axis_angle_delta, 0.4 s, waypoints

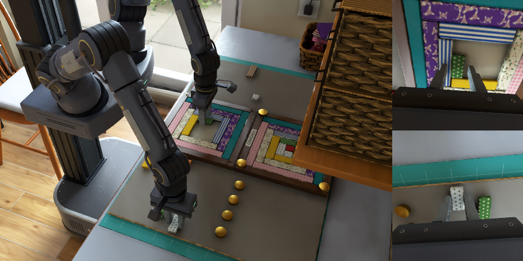R 502 -408 773, 0 0 -100, -100 0 0, 25. L 434 -3 785, 0 0 -100, 0 -100 0, 40. Camera 785 -948 1716, -27 66 -70, 93 37 -1

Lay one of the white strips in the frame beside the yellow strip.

right position: -2.1 9.6 5.3; rotation: -0.71 -0.68 0.19 0.1; gripper: 0.0
left position: -2.0 3.4 4.2; rotation: 0.00 0.00 -1.00 24.0
